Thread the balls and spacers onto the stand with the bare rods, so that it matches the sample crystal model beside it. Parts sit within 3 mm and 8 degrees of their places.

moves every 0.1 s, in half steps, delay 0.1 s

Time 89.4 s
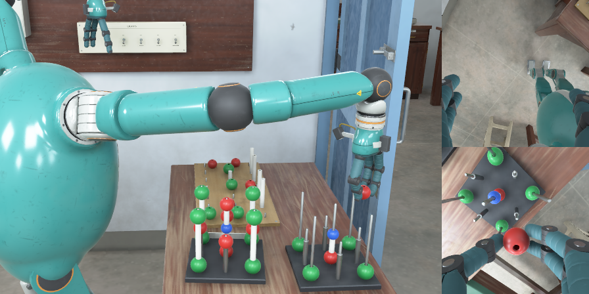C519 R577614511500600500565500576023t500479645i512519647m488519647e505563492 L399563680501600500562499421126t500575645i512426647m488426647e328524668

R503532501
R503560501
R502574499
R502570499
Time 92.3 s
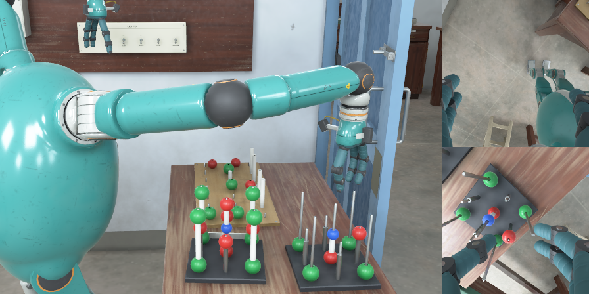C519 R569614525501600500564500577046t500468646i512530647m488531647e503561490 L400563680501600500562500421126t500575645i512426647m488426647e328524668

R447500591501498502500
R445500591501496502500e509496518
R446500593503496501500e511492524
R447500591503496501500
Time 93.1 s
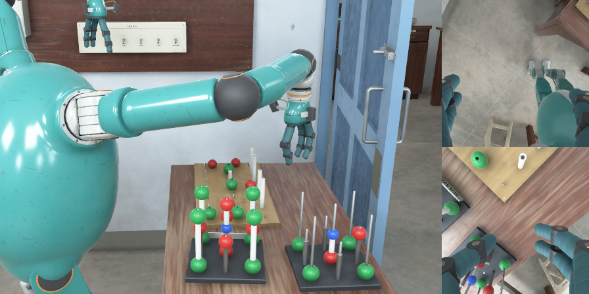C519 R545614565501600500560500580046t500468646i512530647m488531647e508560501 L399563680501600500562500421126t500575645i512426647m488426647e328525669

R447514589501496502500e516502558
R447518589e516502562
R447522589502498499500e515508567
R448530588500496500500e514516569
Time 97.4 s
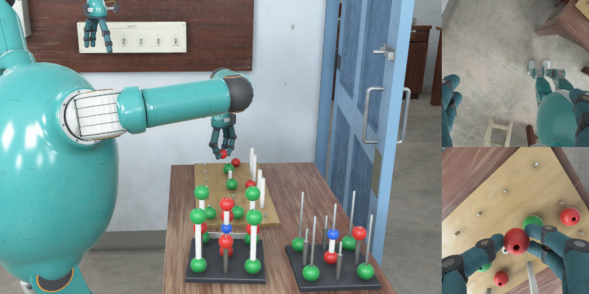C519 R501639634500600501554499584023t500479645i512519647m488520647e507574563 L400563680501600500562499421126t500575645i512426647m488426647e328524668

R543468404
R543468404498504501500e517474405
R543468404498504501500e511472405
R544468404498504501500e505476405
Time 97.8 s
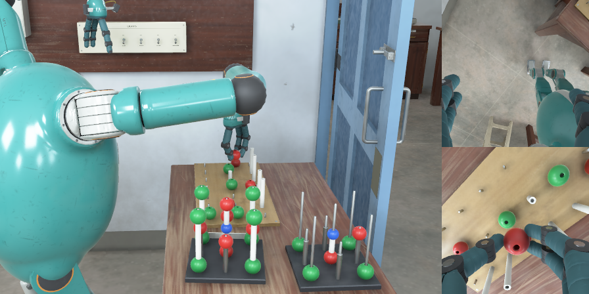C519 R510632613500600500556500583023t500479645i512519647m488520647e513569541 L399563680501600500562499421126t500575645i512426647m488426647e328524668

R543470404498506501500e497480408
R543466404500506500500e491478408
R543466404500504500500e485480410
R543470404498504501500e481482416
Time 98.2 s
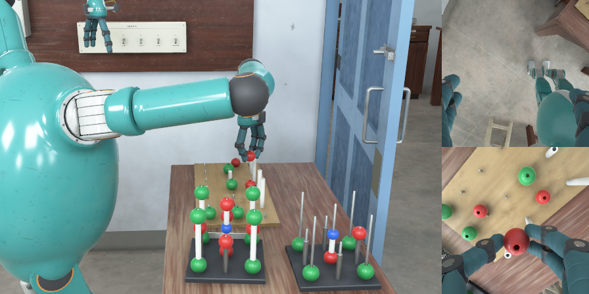C519 R520624591500600501560499580023t500479645i512519647m488520647e513564519 L400563680501600500562499421126t500575645i512426647m488426647e327524668

R544466404498504501500
R543470404498504501500
R543468404500504500500
R543468404500506500500
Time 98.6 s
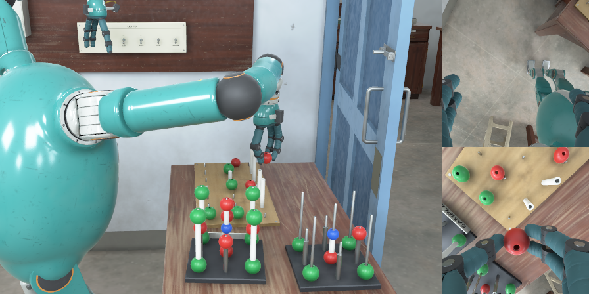C519 R529618570500600500562500579023t500479645i512519647m488520647e508560501 L400563680501600500562499421126t500575645i512426647m488426647e328525669

R544470404498506501500
R544474402498504501500
R544478402500504500500
R544482402499504498500
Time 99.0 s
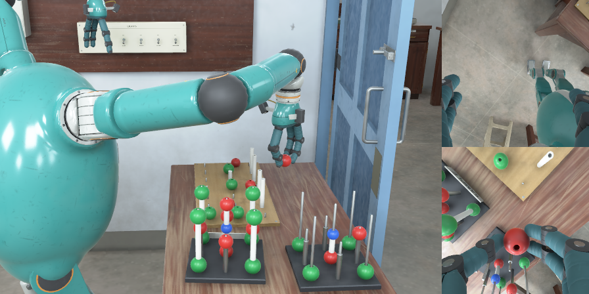C519 R539611549500600500565500576023t500479645i512519647m488520647e500558487 L400563680501600500562499421126t500575645i512426647m488426647e328525669

R544486402497504499500
R543490400498506501500
R543494400498506501500
R543498400499504498500
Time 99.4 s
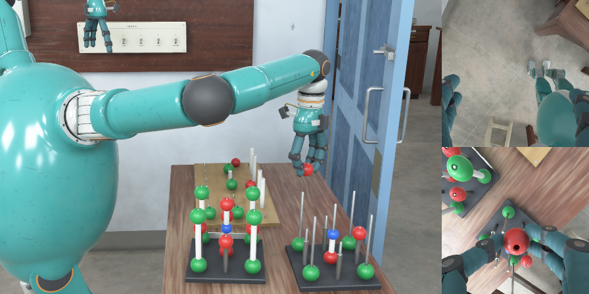C519 R549608527499600500568500574023t500479645i512519647m488520647e494556479 L399563680501600500562499421126t500575645i512426647m488426647e328525669

R545500399499504498500
R543502400498506501500
R539510408
R535520420499504498500
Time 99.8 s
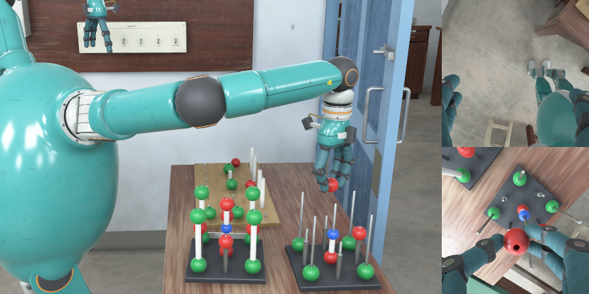C519 R558609505499600500570500571023t500479645i512519647m488520647e491556476 L399563680501600500562499421126t500575645i512426647m488426647e328525669

R524526447
R512528473
R503518490
R502506499
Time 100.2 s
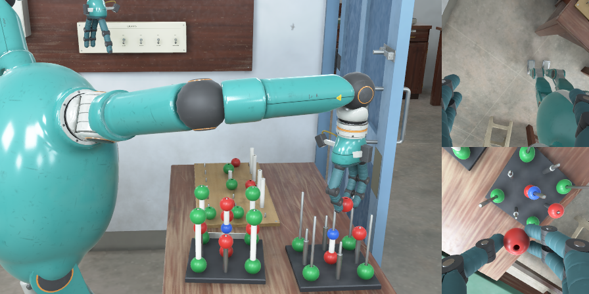C519 R563614495500600500571500570023t500479645i512519647m488520647e491558475 L399563680501600500562499421126t500575645i512426647m488426647e328525669

hold
hold
R497532503
R495562504
R498574501
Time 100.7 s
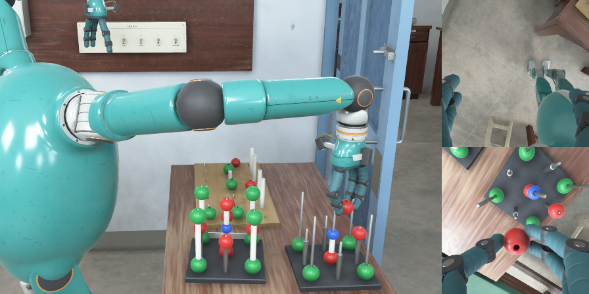C519 R563617495500600500571500570023t500479645i512519647m488520647e491558475 L399563680501600500562499421126t500575645i512426647m488426647e328525669

R500570500
R498552501500500500500
R500534500
R500528500
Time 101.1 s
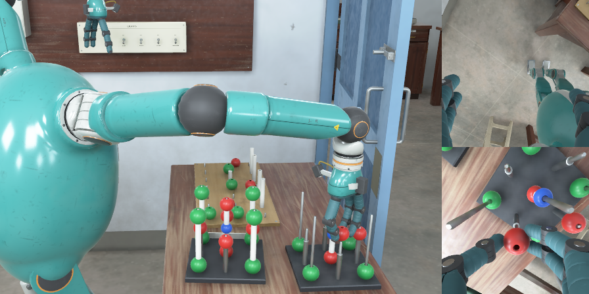C519 R563632495500600500571500570023t500479645i512519647m488520647e492561475 L400563680501600500562499421126t500575645i512426647m488426647e328525669

R499528498e503502503
R500524500e505496507
R500518500e504498505
R500510500e504506501
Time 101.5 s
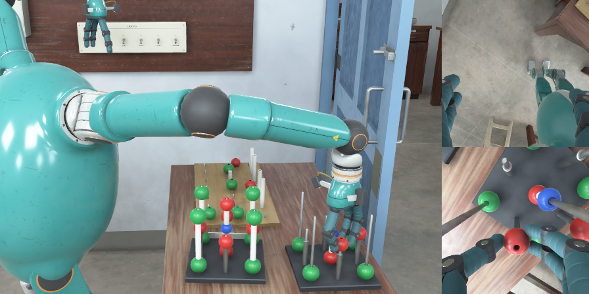C519 R563638495500600500571500570023t500479645i512519647m488520647e493561476 L400563680501600500562499421126t500575645i512426647m488426647e328524668

Re500502500
hold
hold
R499504498t500506498i500494498m500494498
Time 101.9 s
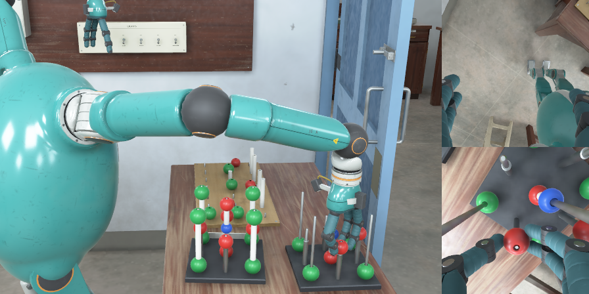C519 R563639495500600500571500570023t500479645i512519647m488520647e493561476 L400563680501600500562499421126t500575645i512426647m488426647e328524668

Rt500502499i500498499m500498499
R500502500t500499500i500501500m500501500
Rt500498500i500502500m500502500
R500496500t500497500i500503500m500503500
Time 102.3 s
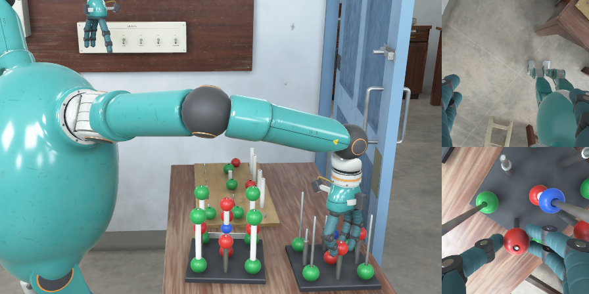C519 R563640495500600500571500570026t500478645i512520647m488521647e493561476 L400563680501600500562499421126t500575645i512426647m488426647e328524668

R500488500t500496500i500504500m500504500
R500466500t500492500i500511500m500509500
R500444500t500493500i500509500
R499420503
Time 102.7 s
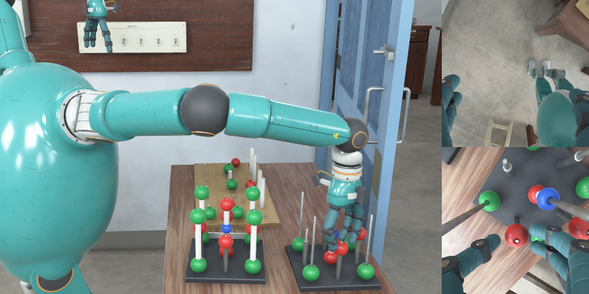C519 R563634495500600500571500570038t500472645i512527647m488527647e493561476 L400563680501600500562500421126t500575645i512426647m488426647e328524668

R499402509m500502500
R492402531500496500500t500499500
R483420555501490502500
R477452580499486503500
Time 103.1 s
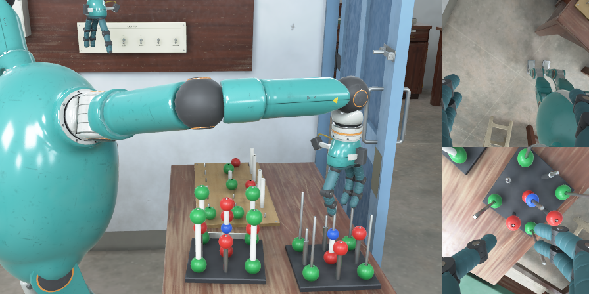C519 R561614500500600500570499572045t500469645i512531647m488531647e491557475 L399563680501600500562500421126t500575645i512426647m488426647e328524668

R471486599498484501500
R469506604500482500500
R469514604502482499500
R469518604503482501500
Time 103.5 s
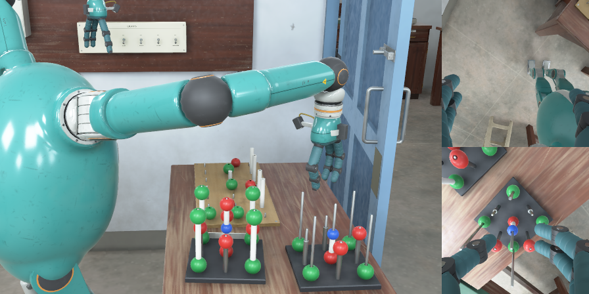C519 R555611521500600499560500580046t500468645i512531647m488531647e493557478 L400563680501600500562500421126t500575645i512426647m488426647e328524668

R469518604501482502500
R467518605501482502500
R467516605500482500500e531504544
R467516605502484499500
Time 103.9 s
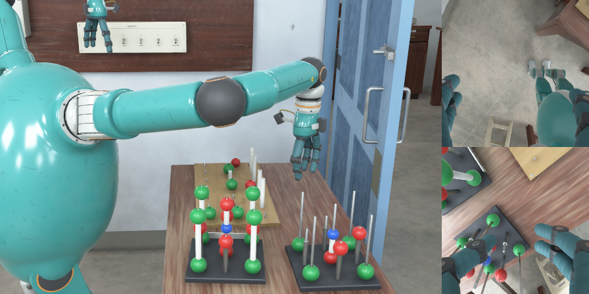C519 R547615544500600499548501587046t500468645i512531647m488531647e499559485 L400563680501600500562500421126t500575645i512426647m488426647e328524668

R468516602503484501500
R468518602501482502500
R469518604500482500500
R467518605500482500500
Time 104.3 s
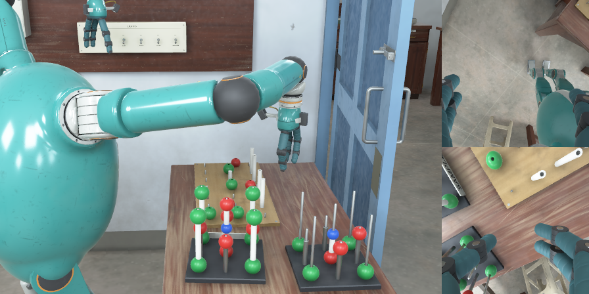C519 R540619567500600500536501593046t500468645i512531647m488531647e507561498 L400563680501600500562500421126t500575645i512426647m488426647e328524668

R466516603500482500500e525510578
R466516603502482499500e520506582
R469516604502484499500e515510586
R468516602500484500500e510514590
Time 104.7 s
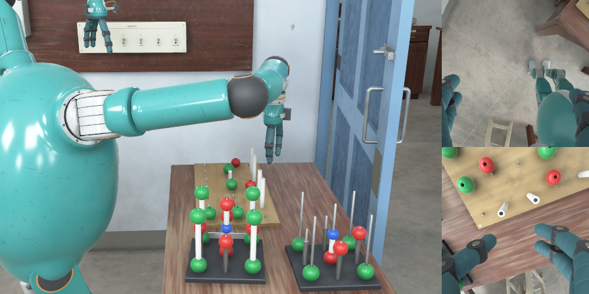C519 R533622590500600499523501597046t500468645i512531647m488531647e513564516 L400563680501600500562500421126t500575645i512426647m488426647e328525669

R468518602500482500500e505516594
R468518602502482499500e499514594
R466516603502482499500
R466516603500482500500
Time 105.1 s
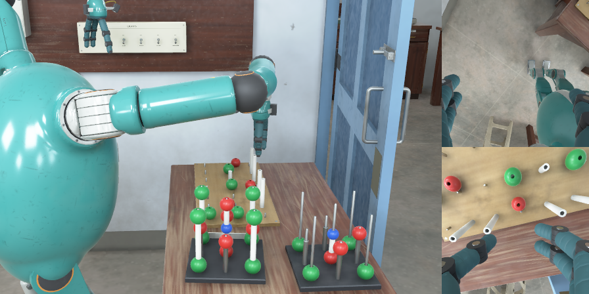C519 R526626613500600499510501599046t500468645i512531647m488531647e514567537 L400563680501600500562500421126t500575645i512426647m488426647e328524668

R468516602500482500500
R469516604502482499500
R466518603502482499500
R466522601502484499500e449514603
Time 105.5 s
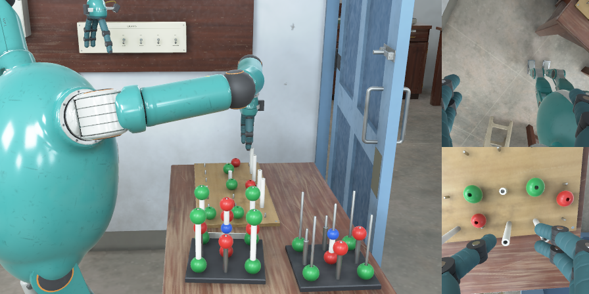C519 R519630636500600499496501600046t500468645i512531647m488531647e508571559 L400563680501600500562500421126t500575645i512426647m488426647e328524668

R469530598502484499500e440516600
R477548578502486499500
R482562557501490497500
R492556531501494497500
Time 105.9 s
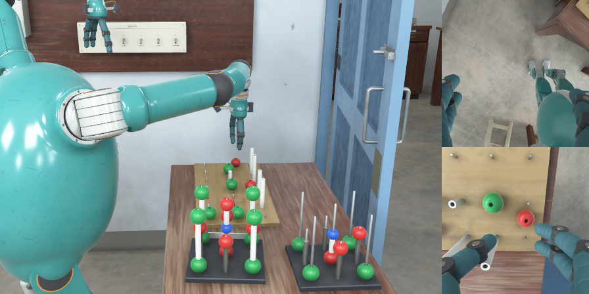C519 R512638655499600499485500599046t500468645i512531647m488531647e496576581 L399563680501600500562500421126t500575645i512426647m488426647e328524668

R498542511
R501522502500500500500
hold
R500500500
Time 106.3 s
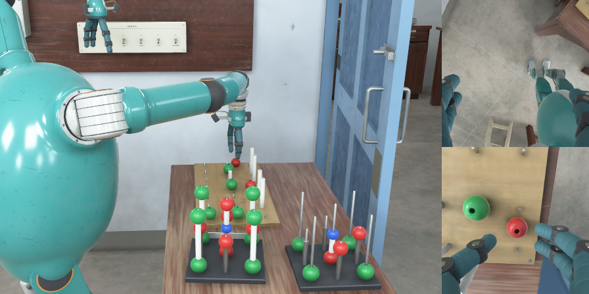C519 R511646658500600499483501599046t500468645i512531647m488531647e491582587 L400563680501600500562500421126t500575645i512426647m488426647e328524668

hold
R502504499t500504500i500496500m500496500
R500524500t500512500i500488500m500488500
R498546501t500512500i500488500m500488500
R498548501t500502500i500498500m500498500
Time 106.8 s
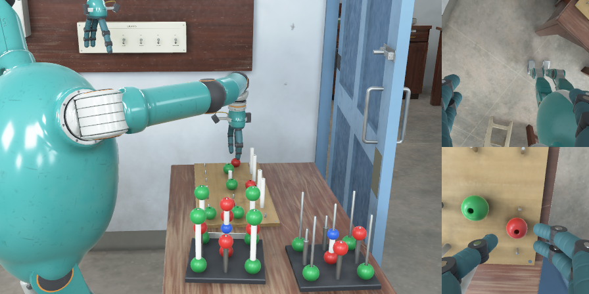C519 R511648658500600500483500599038t500472645i512528647m488527647e491583587 L399563680501600500562499421126t500575645i512426647m488426647e328524668

R500532500t500505499i500495499m500495499
R502518499t500501500i500499500m500499500
Rt500506499i500495499m500495499
Rt500508498i500493499m500494499
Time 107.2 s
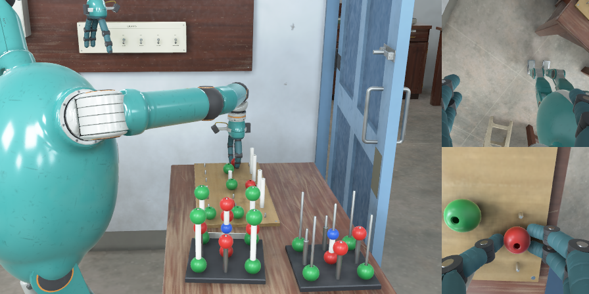C519 R511655658500600500484500599025t500479645i512521647m488521647e489587587 L399563680501600500562499421126t500575645i512426647m488426647e328524668

Rt500509497i500492498m500493498
hold
Rt500509497i500492498
hold
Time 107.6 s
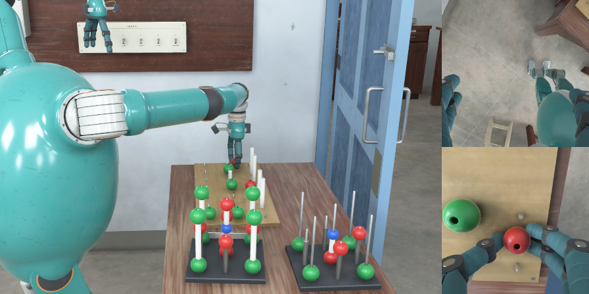C519 R511656658500600500484500599023t500480645i512521647m488520646e489587588 L400563680501600500562499421126t500575645i512426647m488426647e328524668

R500496500
R500476500
R501448497
R505422485500498500500
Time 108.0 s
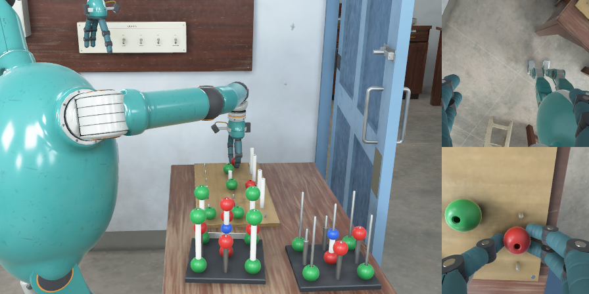C519 R511654658500600500483500599023t500480645i512520647m488520646e490586587 L400563680501600500562499421126t500575645i512426647m488426647e328524668

R509410471500496500500e539442461
R519412453500494500500e548440443
R524422436501492502500e549452430
R530436422501490502500e550462419
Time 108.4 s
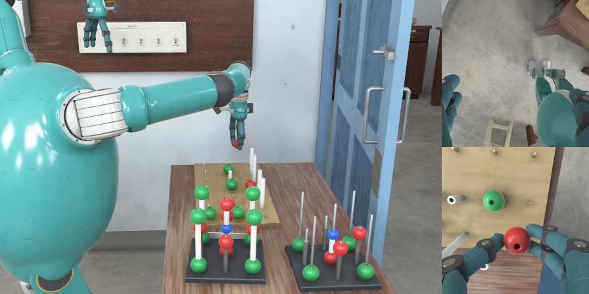C519 R514635652501600500481500598023t500480645i512520647m488520646e498575579 L399563680501600500562499421126t500575645i512426647m488426647e328525669

R533446414498488501500
R534456410498488501500
R534458410501488502500
R535464407499488503500
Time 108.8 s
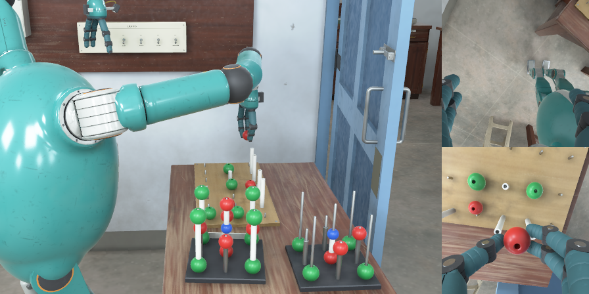C519 R521623633501600500472500596023t500480645i512520647m488520646e508568559 L400563680501600500562499421126t500575645i512426647m488426647e328524668

R536470404498488501500
R536476403498488501500e515482410
R537482400498486501500e508484410
R537490402500486500500e503492412
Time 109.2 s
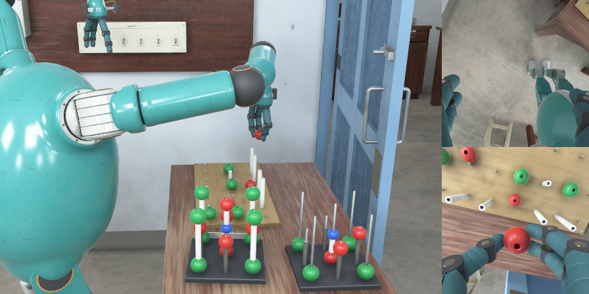C519 R529616612500600500463500593023t500480645i512520647m488520646e513564539 L400563680501600500562499421126t500575645i512426647m488426647e328525668

R539492401500488500500e497494412
R537500400498488501500e493496415
R537500400498486501500
R537500400500486500500
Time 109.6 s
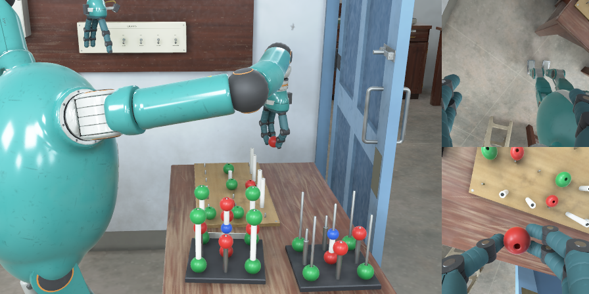C519 R537614590500600500454500589023t500480645i512520647m488520646e513562519 L399563680501600500562499421126t500575645i512426647m488426647e328524668

R537498400500488500500
R536500398498488501500
R537500400498486501500
R539500399500486500500
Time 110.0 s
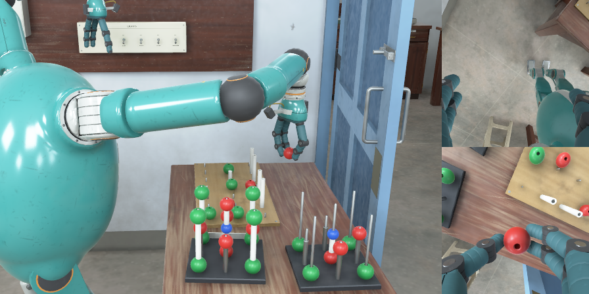C519 R545614568500600500445500584023t500480645i512520647m488520646e509562503 L399563680501600500562499421126t500575645i512426647m488426647e328525669

R539500399500488500500
R536498398498488501500e473488454
R535498401498488501500
R535500407500488500500
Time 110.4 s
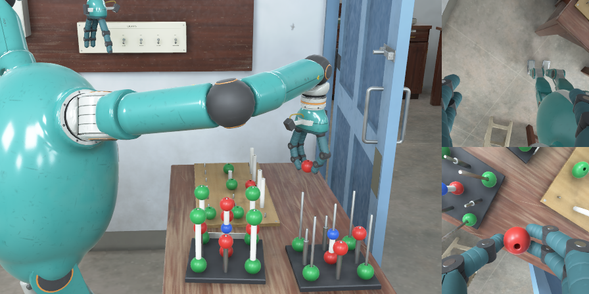C519 R553614545500600500437500578023t500480645i512520647m488520646e503561491 L400563680501600500562499421126t500575645i512426647m488426647e328525669

R532502417499488498500
R522500437499492498500
R513498459500494500500
R507500483
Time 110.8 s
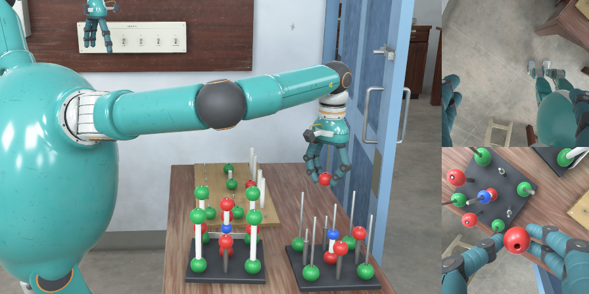C519 R560614527500600500431500572023t500480645i512520647m488520646e499560484 L400563680501600500562499421126t500575645i512426647m488426647e328525669

R502500495
hold
hold
R502532499
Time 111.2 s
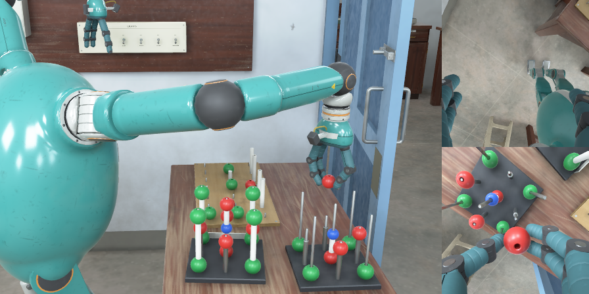C519 R561614525500600500430500571023t500480645i512520647m488520646e499560484 L400563680501600500562499421126t500575645i512426647m488426647e328525669

R502564499
R502576499
R500570500
R498554501
